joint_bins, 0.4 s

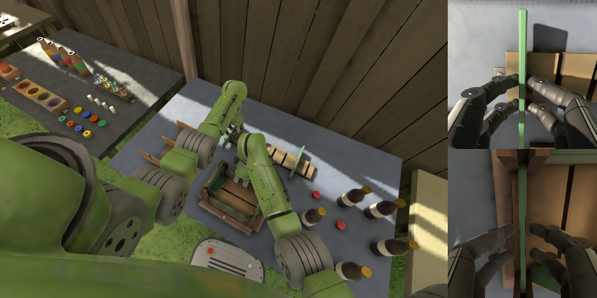R joints -35 -16 65 48 139 120 4, 416 39 59, -1 0 -100, -98 18 1, 17, tips 19 -16 147, 18 17 147, -18 17 146, -18 -17 146. L joints -4 33 23 31 34 -106 116, 637 160 50, 0 0 -100, -20 -98 0, 2, tips 19 8 146, 18 -9 147, -18 -9 146, -18 9 146. Torso joints 769. Base. Camera 100 22 800, 49 16 -85, 32 -95 0

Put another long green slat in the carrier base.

137 125 163 125 98 175 117 36 128 128 128 128 128 128 128 128 128 128 128 128 124 91 188 145 161 68 138 0 128 128 128 128 128 128 128 128 128 128 128 128 128 128 128 128
